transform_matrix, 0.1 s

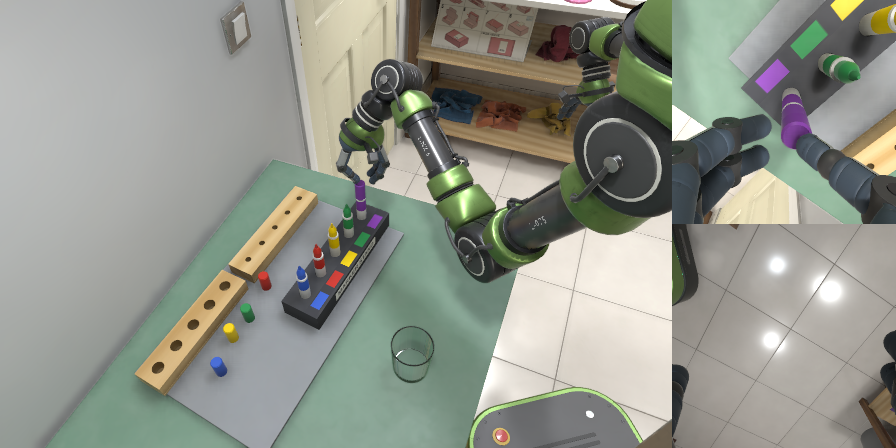R 660 -186 81, 0 0 -100, 100 0 0, 126, tips 0 -75 146, 12 74 147, -12 74 147. L 548 411 187, 0 0 -100, 3 100 0, 17, tips 0 17 145, 12 -17 147, -12 -17 146. Base. Camera -204 572 935, 64 -8 -76, -20 -98 -8
right matrix: 0.000 1.000 -0.003 0.660 1.000 0.000 -0.001 -0.186 -0.001 -0.003 -1.000 0.081; gripper: 0.126; thumb: 0.000 -0.075 0.146; index: 0.012 0.074 0.147; middle: -0.012 0.074 0.147
left matrix: -0.999 0.034 -0.001 0.548 0.034 0.999 -0.002 0.411 0.001 -0.003 -1.000 0.187; gripper: 0.017; thumb: 0.000 0.017 0.145; index: 0.012 -0.017 0.147; middle: -0.012 -0.017 0.146
base: 0.000 0.000 0.000

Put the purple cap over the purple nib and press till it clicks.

right matrix: 0.000 1.000 -0.004 0.660 1.000 0.000 -0.001 -0.186 -0.001 -0.004 -1.000 0.082
left matrix: -0.999 0.034 -0.002 0.548 0.034 0.999 -0.004 0.408 0.002 -0.004 -1.000 0.177; gripper: 0.008; thumb: 0.000 0.012 0.145; index: 0.012 -0.012 0.147; middle: -0.012 -0.012 0.146
